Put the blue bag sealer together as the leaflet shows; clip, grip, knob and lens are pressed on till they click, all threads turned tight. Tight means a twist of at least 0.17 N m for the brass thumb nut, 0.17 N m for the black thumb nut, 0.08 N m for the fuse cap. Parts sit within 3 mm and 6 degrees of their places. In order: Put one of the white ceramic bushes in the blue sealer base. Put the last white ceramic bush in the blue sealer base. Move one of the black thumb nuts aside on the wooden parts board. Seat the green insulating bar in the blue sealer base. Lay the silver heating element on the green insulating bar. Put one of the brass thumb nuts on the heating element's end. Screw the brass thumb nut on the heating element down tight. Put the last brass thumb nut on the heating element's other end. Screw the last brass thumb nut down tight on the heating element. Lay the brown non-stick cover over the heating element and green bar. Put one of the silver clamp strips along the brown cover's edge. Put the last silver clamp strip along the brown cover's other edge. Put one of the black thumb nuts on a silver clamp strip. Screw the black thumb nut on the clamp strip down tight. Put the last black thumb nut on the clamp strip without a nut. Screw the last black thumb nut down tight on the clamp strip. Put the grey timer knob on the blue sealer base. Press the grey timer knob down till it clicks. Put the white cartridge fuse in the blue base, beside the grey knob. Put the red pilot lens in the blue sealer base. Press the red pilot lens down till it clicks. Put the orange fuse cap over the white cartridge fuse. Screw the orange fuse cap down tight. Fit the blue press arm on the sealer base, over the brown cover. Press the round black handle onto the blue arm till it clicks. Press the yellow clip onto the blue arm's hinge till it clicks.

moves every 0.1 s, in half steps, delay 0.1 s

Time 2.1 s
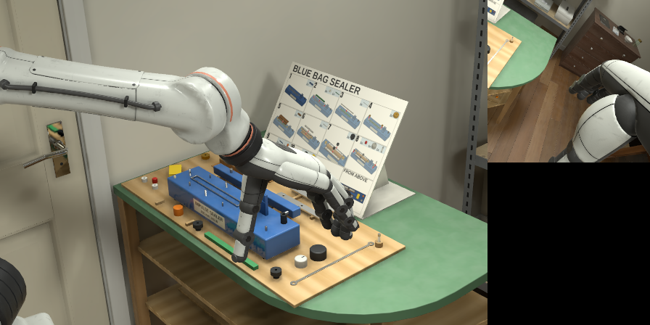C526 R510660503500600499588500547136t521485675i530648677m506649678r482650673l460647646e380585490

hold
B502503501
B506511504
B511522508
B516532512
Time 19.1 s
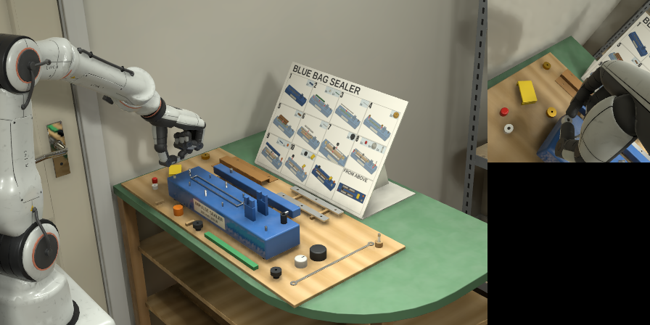C526 R449716689502600504565496576002t525550654i526581656m509563589r486560580l469559572e389606576

R525502479499508499500
R512504492499504499500
R504508496
R500510497
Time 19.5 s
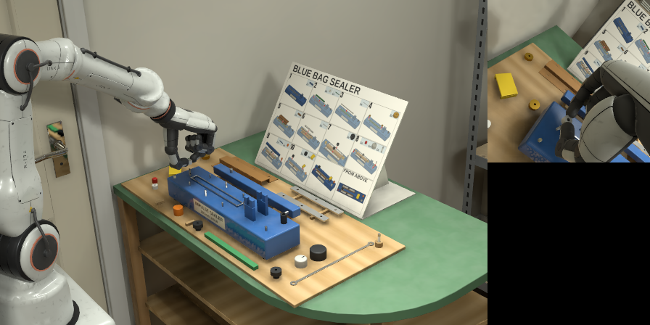C526 R455717685502600503570496571002t525550654i526581656m509563589r486560580l469559572e390606575

R500506497
hold
hold
hold
R499500496
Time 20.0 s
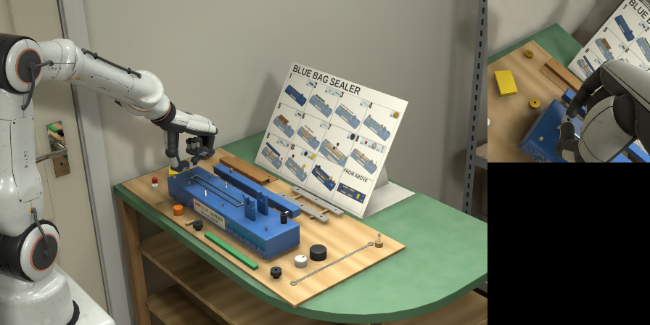C526 R455718684503600502570496571002t525550654i526581656m509563589r486560580l469559572e390607576

R499502493
hold
hold
R500500497
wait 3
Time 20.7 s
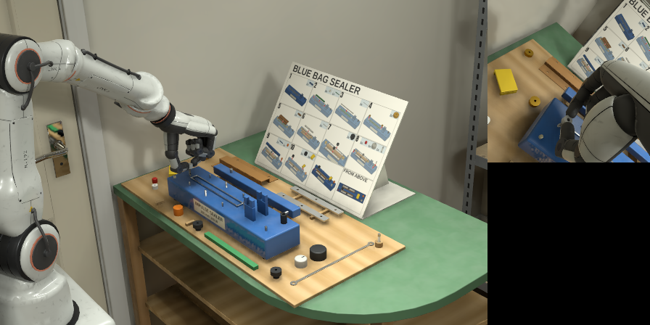C526 R455719684503600502570496571002t525550654i526581656m509563589r486560580l469559572e390607575

R499502499
R499504499501498499500
R500504497
R500502497
hold
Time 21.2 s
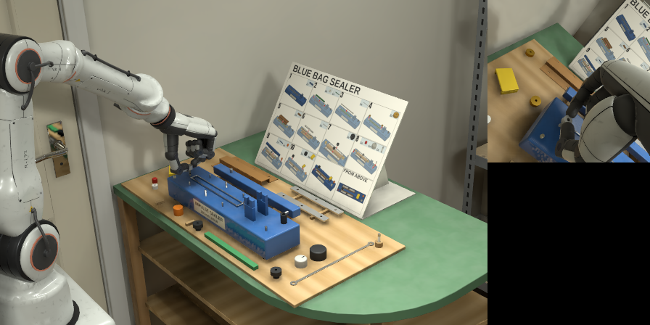C526 R455720684503600503570496572002t525550654i526581656m509563589r486560580l469559572e390607576

hold
hold
R500502497t500504500i501495498m500501500r499501499
R500506497
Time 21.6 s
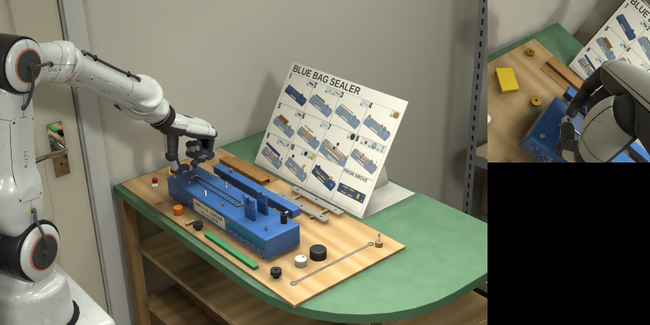C526 R455720684503600503570496572002t525550654i526581656m509563589r486560580l469559572e390607576

R500508497
R501508499
R501508499
R500508497
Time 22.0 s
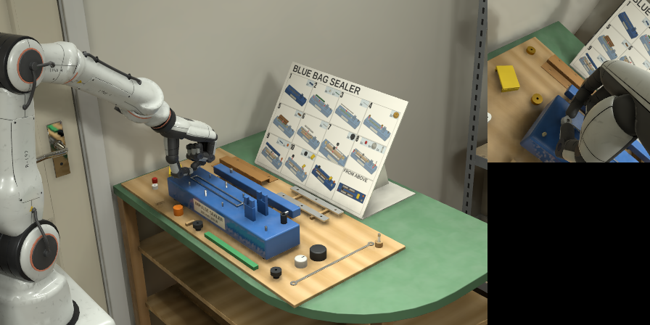C526 R455722684503600503570496572002t524549655i526580656m509564589r486561579l469559572e391607577

R500508497
R501508499
R501506499
hold
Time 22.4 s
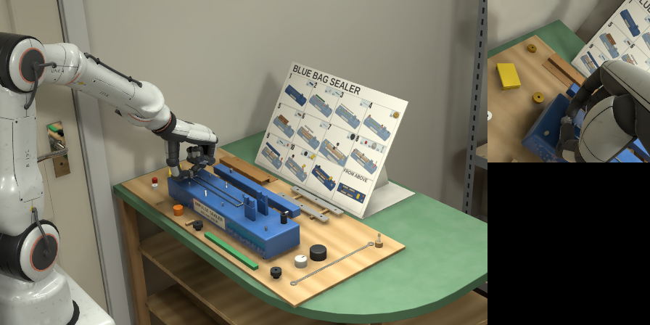C526 R455724684503600503570496572002t524549655i526580656m509564589r486561579l469559572e391607578

hold
Rt501503498i500498499
Rt500501500i500499500
Rt500499500i500501500
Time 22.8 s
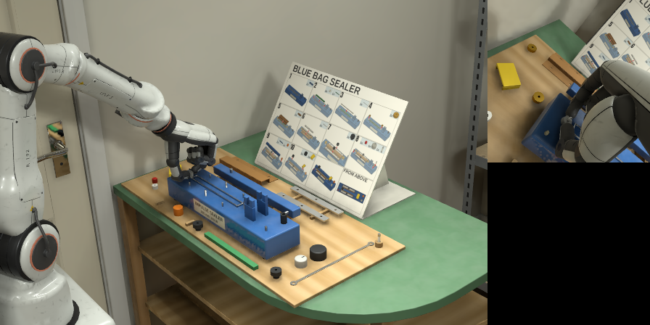C526 R455724684503600503570496572002t524549655i526581656m509564589r486561579l469559572e391607578

Rt500499500i500501500
Rt500498500i500502500
Rt500497500i500502500
Rt500494500i499507500m500499502r500499502l500499502
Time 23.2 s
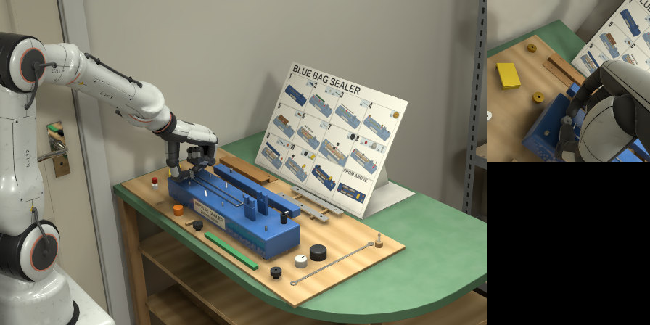C526 R455724684503600503570496572006t524547655i526583656m509564589r486561579l469559572e391607578

Rt500494500m500499508l500500504
Rm500497511r500497508l500498504
Rt501497500m500498510r500498506l501497508
Rm500500507
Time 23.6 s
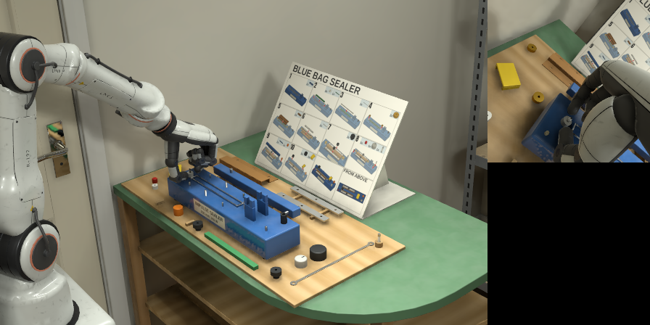C526 R455724684503600503570496572013t524541655i525589656m509561600r486558586l469557578e391607578

R499494499t501499500m500500503r500500503l501501504
R499486499t500501500m500501503r500500503l501500503
R500478497t500503500r500500503
R500476497r500500503
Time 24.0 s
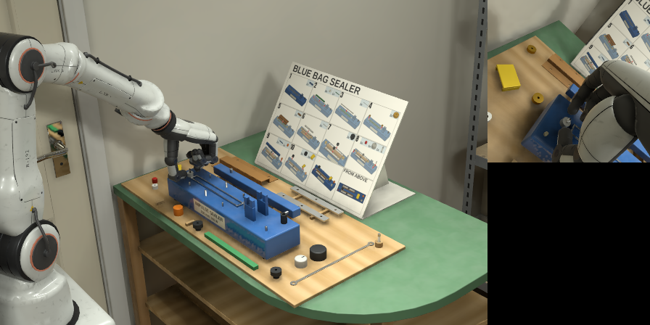C526 R455723684503600503570496572014t525541655i525590657m509562604r486558590l469556583e391607577

R500484497t500502500r500500503l501500501
Rr500500503
hold
hold
R500490497
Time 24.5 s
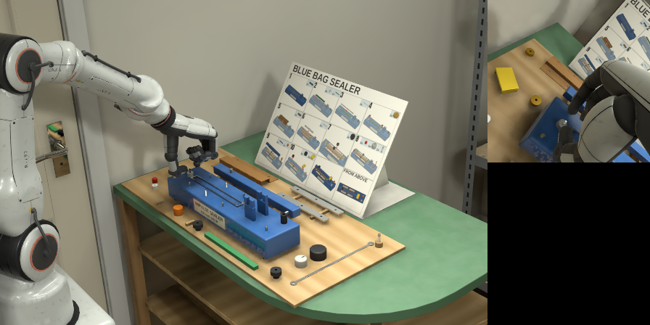C526 R455720684503600503570496572011t525543655i525590657m509562605r486557594l470556585e390607576

R502482496500504500500
R504484493500516500500
R504494490500528500500
R507500487500544500500
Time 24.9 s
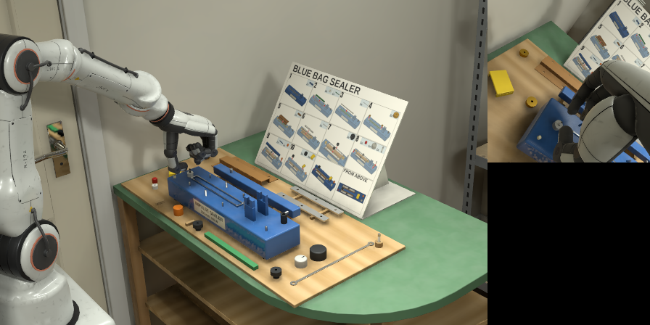C526 R456718683503600503577496563011t525543655i525590657m509562605r486557594l470556585e389606575

R510498485500556500500
R510498485500564500500
R507498487499568499500
R503500489499570499500
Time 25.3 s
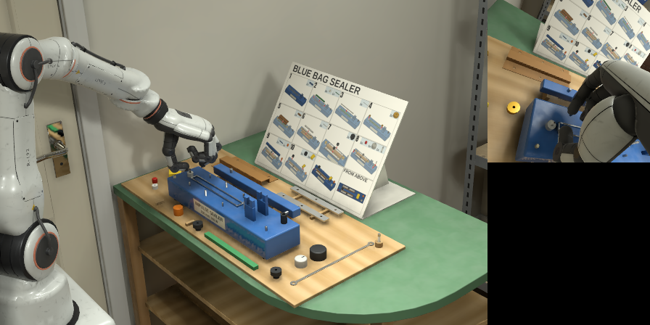C526 R458718680503600502596496528011t525543655i525590657m509562605r486557594l470556585e390607579

R500500492497570500500
R497500494497570500500
R493502498499570501500
R489502500499570501500
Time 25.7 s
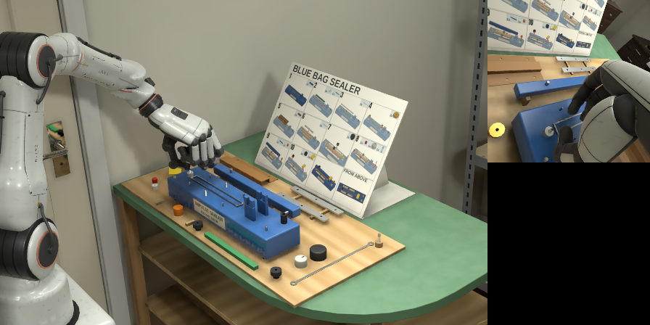C526 R458717679504600500597496476011t525543655i525590657m509562605r486557594l470556585e392610591

R487500501499570501500
R484500504499568501500
R481502507497568503500
R479502509498568504500
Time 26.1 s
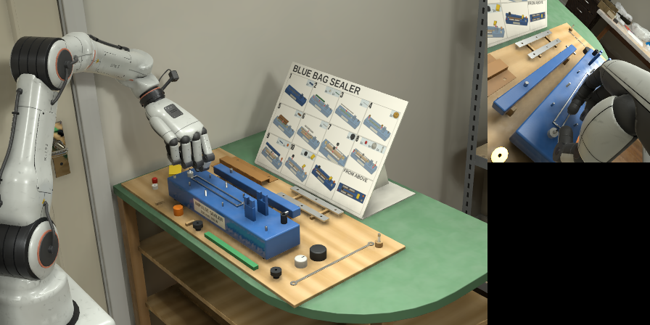C526 R455717679504600498572496431011t525543655i525590657m509562605r486557594l470556585e396617606

R476502512500568503500
R473500515500568503500
R470502518500570503500
R467502520500570503500
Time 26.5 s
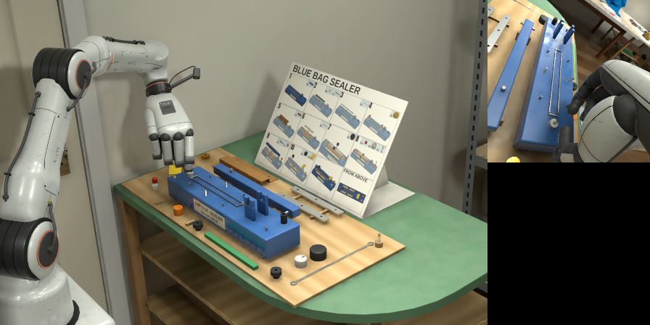C526 R450717683502600496528496404011t525543655i525590657m509562605r486557594l470556585e401628619

R464502520500568503500
R461500523501568504500
R458500529503568503500
R455500531501570501500
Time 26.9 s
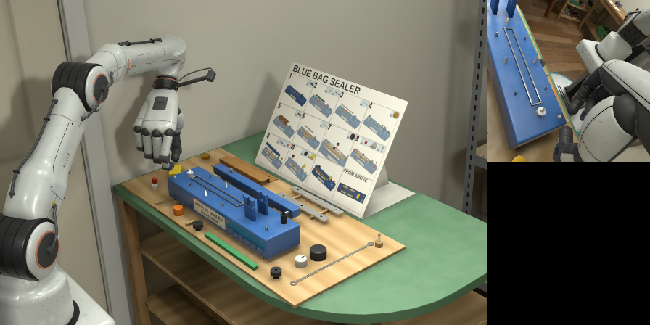C526 R442717688500600496476496403011t525543655i525590657m509562605r486557594l470556585e407638628

R453502531503568503500
R454510530503562503500
R455520529503556503500
R467538523503540503500
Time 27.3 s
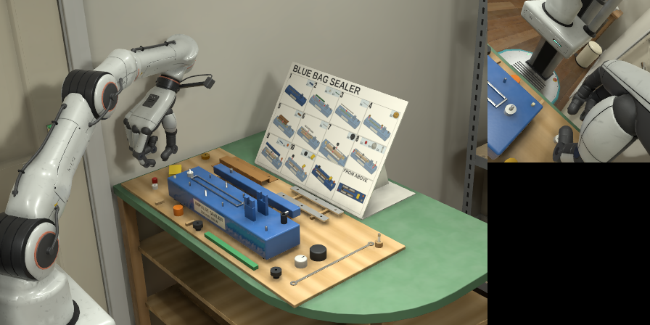C526 R431720696499600496430496429011t525543655i525590657m509562605r486557594l470556585e411645631

R478550515504526504500
R490544507506514503500
R497528500504504502500
R499512499
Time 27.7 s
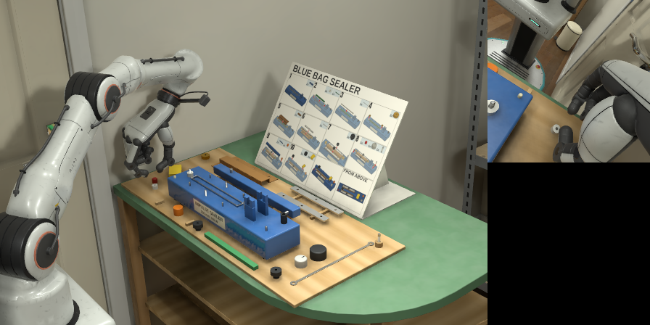C526 R428729698498600497421496439011t525543655i525590657m509562605r486557594l470556585e412646632

hold
hold
hold
R503512497
R503526497
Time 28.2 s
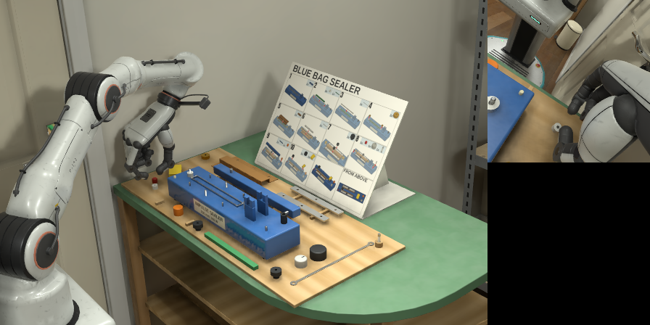C526 R427730698497600498421496438011t525543655i525590657m509562605r486557594l470556585e412646632

R501532499
R499528499
R499520499
R500512497
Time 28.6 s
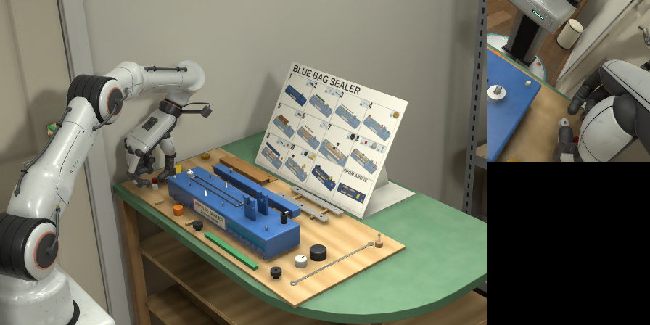C526 R428737699497600497421496438011t525543655i525590657m509562605r486557594l470556585e413648633

R500508497
R500504497
R500502497
Ri500501500
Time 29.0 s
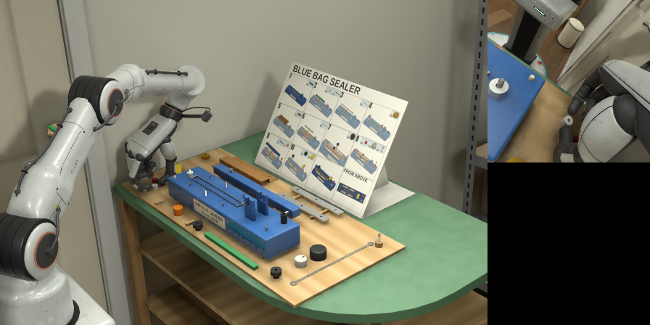C526 R428739699497600498421497438011t525543655i525590656m509562605r486557594l470556585e413649633

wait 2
Rt499504500i500495500
hold
Rt500504500
Rt500503500i500495500
hold
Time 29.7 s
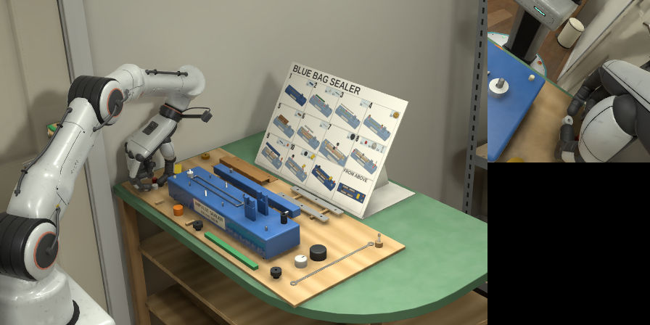C526 R428739699497600498421497438006t524547654i525586656m509562605r486557594l470556585e413649633

Rt500503500i500495500
Rt500503500i500495500
Rt500500499i500498499r500500499
Rt501502498i501497498m500500496r500500496l500500497
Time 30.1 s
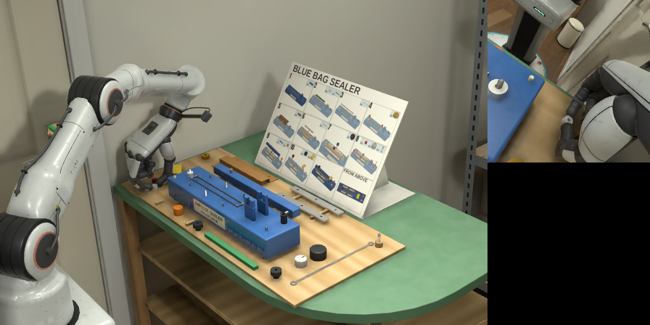C526 R428739699497600498421496438002t524549655i525583657m509562605r486557594l470556585e413648633

Ri501496498l501500496
Rt501504499m500500495r500500496
R500498497m500500495r500500496l501501496
Ri500496499r500500496
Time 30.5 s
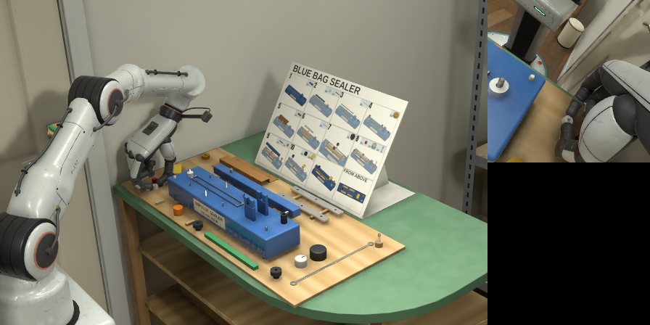C526 R428739699497600498421497438002t525549654i526582656m509562599r486557588l470556580e413649633

Rm500500496r500501496l500501497
Rt500504499m500500496r500501496l500501497
Rt500502499i500498499m500500499r500500499l500500499
Rt500500499i501500500m500500502r500499502l500499502
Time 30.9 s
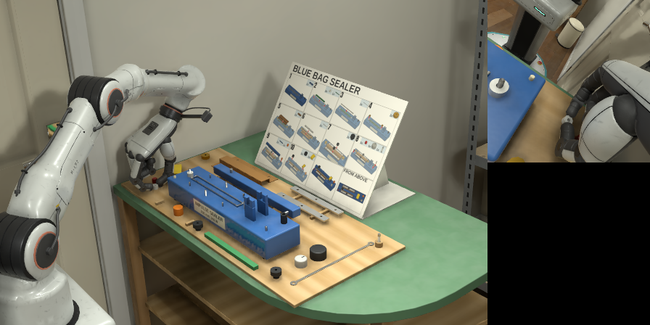C526 R428739699497600498421497438002t524549654i526582656m509562594r486558584l470558576e413649633

Rt500499500i500501500m500500503l500500502
Rt500498500i500502500l501500501
Rt500498500i499503500
Rt500497500i499503500
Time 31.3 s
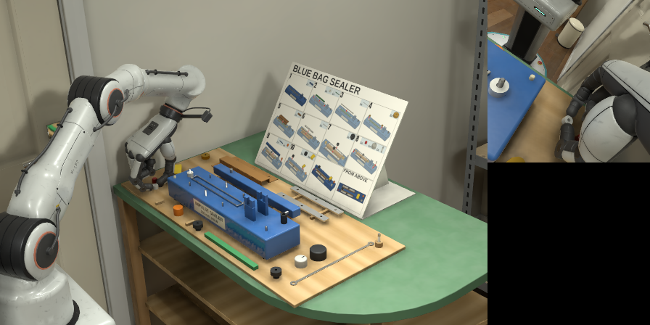C526 R428739699497600498421497438005t524547654i526584656m509562597r486557587l470557578e413649633

Rt500496500i499504500
hold
Rt501497500i500503500
hold
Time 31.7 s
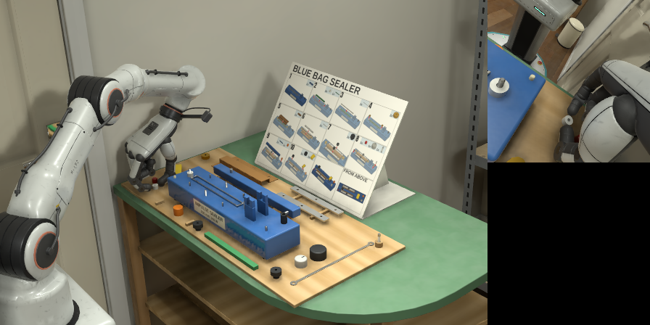C526 R428739699497600498421497438010t524544654i525588656m509562597r486557587l470557578e413649633

Ri500500501
R502498493t500501500i500499500
R503498492
Rt500502500i500499500
hold
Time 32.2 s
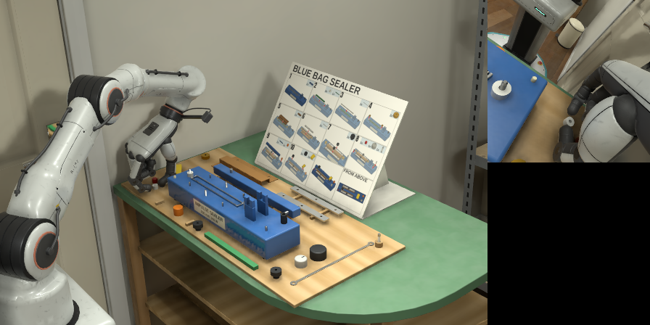C526 R428739698497600498421496438009t525545654i525588656m509562597r486557587l470557578e413648633

hold
Rt499504501i500496501m499499508r499500507l500498507
hold
Ri500495500l500499505
Rt500503500i501494500m500501502
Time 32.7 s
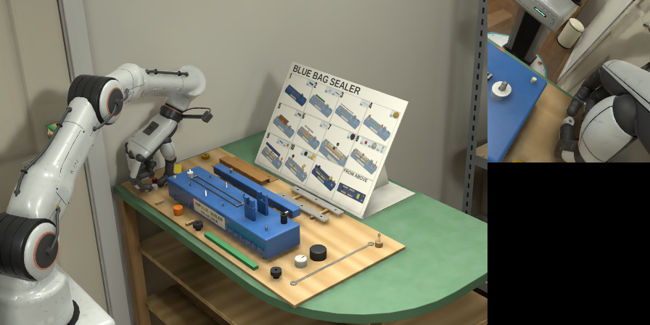C526 R428739698497600498421496438004t524548655i525586657m509561604r486557593l470555584e413648633

Rt500503500
Rt500499500i500499500
Rt500501498i500498498m500500499r500501499l501500499
Rt501503497i501496497m500500495r500500496l501501496
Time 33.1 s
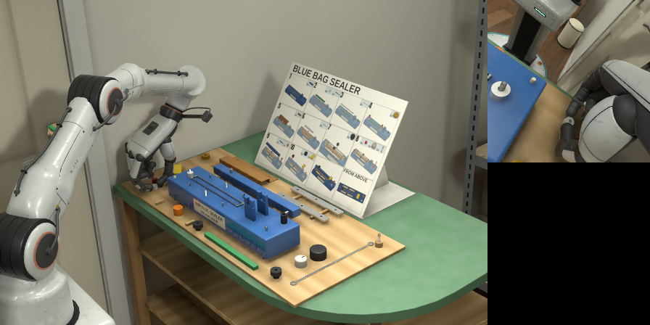C526 R428739698497600498421497438003t524549655i526583657m509562605r486557593l470555585e413648633

Rt501504498
Rt500502500i500497500m500500495r500500496l501501496
R500498497t500501500i500499500m500500496r500500496l501501496
Rm500500496r500501496l500501497
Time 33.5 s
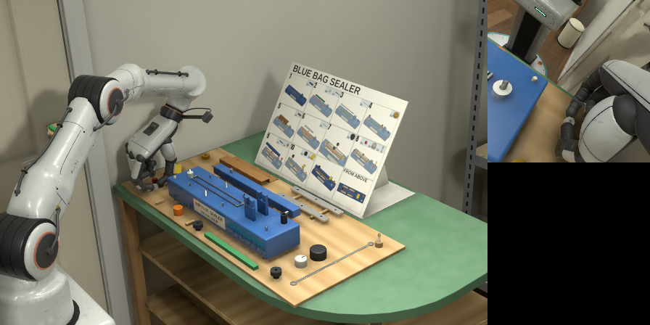C526 R428739698497600498421497438001t524549654i526582656m509562599r486557589l470556580e413648633

Rm500501497
Rm500501499r500502499
Rr500501500
Rt500501500m500499501r500500501
Rt500499500i500501500r500499500
Rt500498500i500502500
Rt500497500i500502500
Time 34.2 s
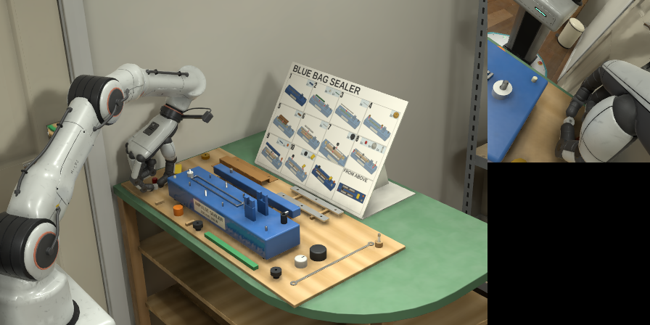C526 R428739698497600498421497438003t524548654i526583656m509562597r486558586l469557578e413648633

Rt500497500i499503500
Rt500496500i499504500
hold
Rt500497500i500503500
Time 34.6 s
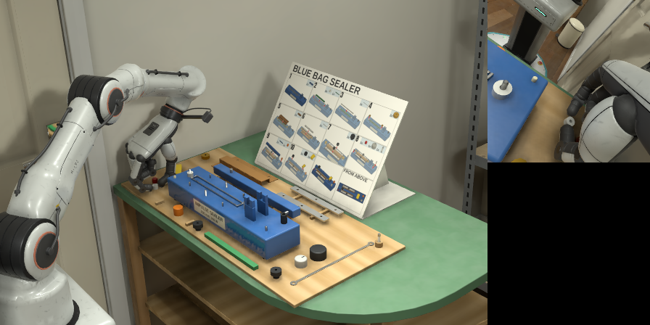C526 R428739698497600498421497438008t524545654i525586656m509562597r486557586l469557578e413648633

hold
Ri500500501
R497498500t500500501i500499500
R496498504
Rt500502500i500499500
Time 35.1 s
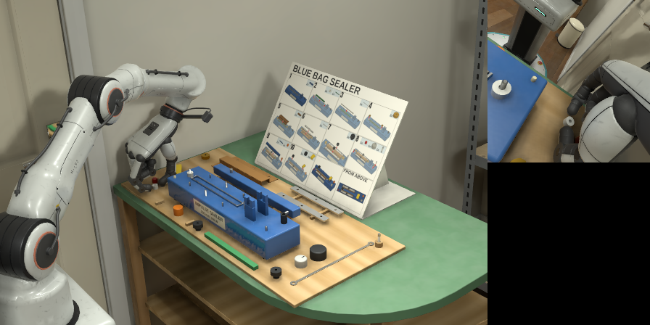C526 R428739698497600498421497438010t524543654i525587656m509562597r486557586l469557578e413648633

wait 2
Rt500501500
Rt500501500
R497500497
Rt500501500
hold
Rt500501500i500501500
hold
Rt500503501i500498501m500500509r500500508l501498507
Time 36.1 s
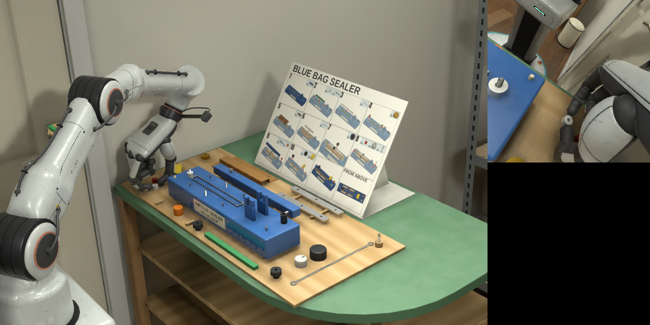C526 R428739699498600498421497438008t524545654i525587656m509562597r486557586l469557578e413649633

Rt500505501i500496501
hold
Rt500504500i500495500
Rt500503500i500495500
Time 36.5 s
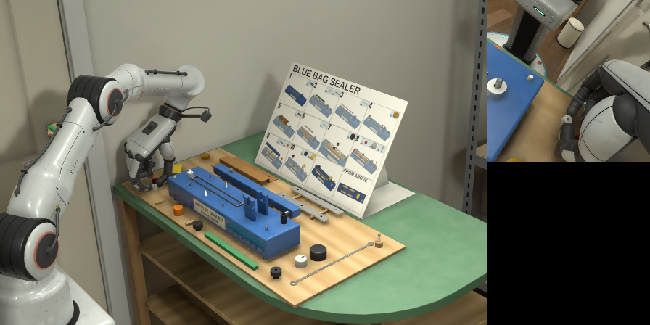C526 R427739699497600498421497438002t524549655i525584657m509561605r486557594l470555585e413648633

Rt500499500i500499500
Rt500501498i500498498m500500499r500500499l500500499
Rt501503498i501496498m500499495r500500496l501500496
hold
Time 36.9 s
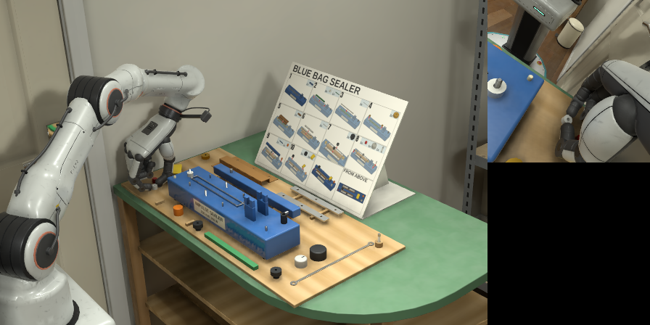C526 R427739699497600498421496438002t524549654i526583656m509561605r486557593l470555584e413649633

Rm500500495r500500496l501501496
Rt500504499m500500495r500500496l501501496
Ri500496499r500500496
Rm500500496r500501496l500501497
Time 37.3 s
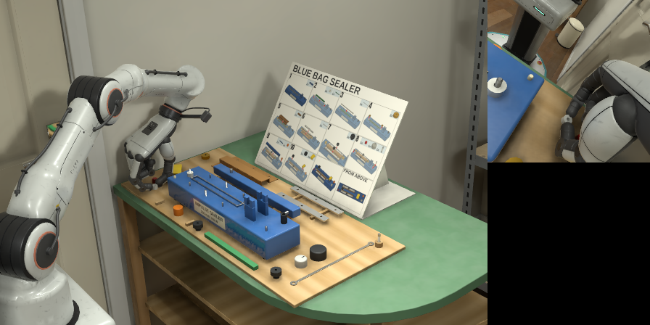C526 R428739699497600498421497438000t524550654i526582656m509561597r486557586l471556578e413649633

R500498497t501504499m500500496r499501496l500501497
R500492497
R500484497m500501496r499501496l500501497
R502468493t501503499i501497499m500502498r500502498l500501498
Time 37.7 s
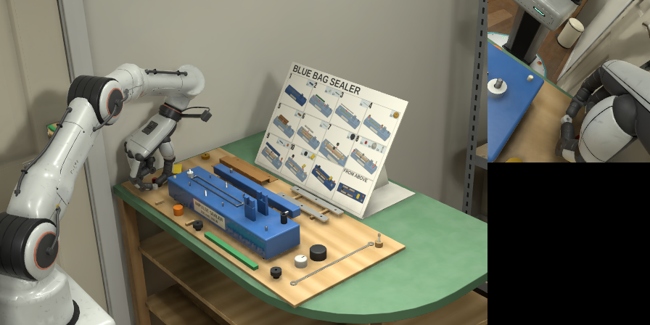C526 R428738699497600498421496438000t524550654i526582657m509561592r486558582l470558575e413648633

R507452487t500502499i500498499m500502500r500502500l500501500
R523438475m500501503r500501502l501500502
R539434460m500500504r500500503l501499503
R554436443
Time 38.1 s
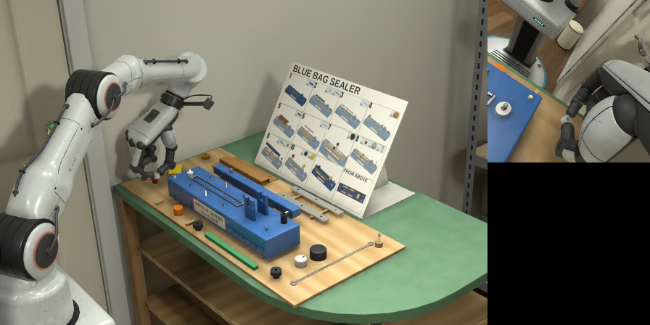C526 R431728695497600498422497438002t524550654i526582657m509563593r486560583l469558575e413644630

R567442431t501503499i501497499m500500501
R575456423i501496498m500500499r499500499l500500499
R577472421t501504499m500500498r499501498l500501498
R577486421i501495498m500501497r500501497
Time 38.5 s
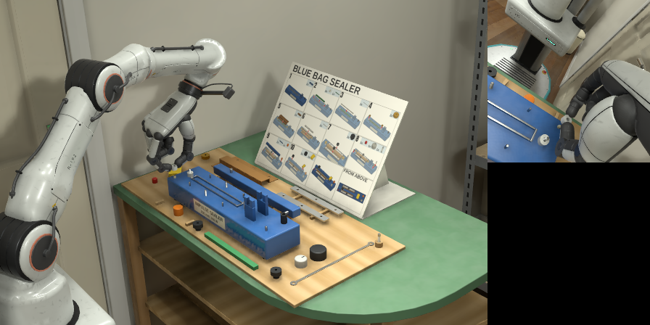C526 R448716679497600499422497438001t525550655i526582656m509563594r486559583l469558576e418634618

R575496423m500501497r500501497l500501498
R577500421t500505498m500501497r500501497l500501498
R577500421i500496498
R577500421
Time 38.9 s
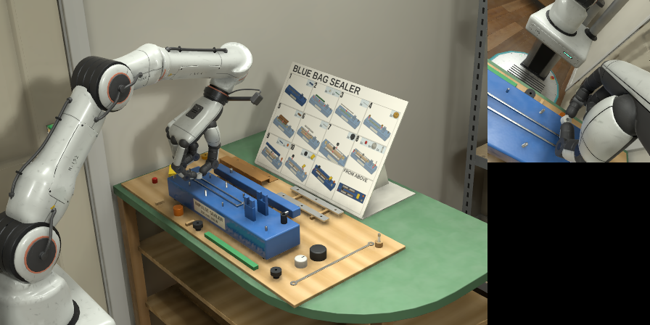C526 R462716665497600499422497438002t524550655i526581656m509564590r486561580l469559573e422632613

R577500424
R577500424
R571500427
R560500438
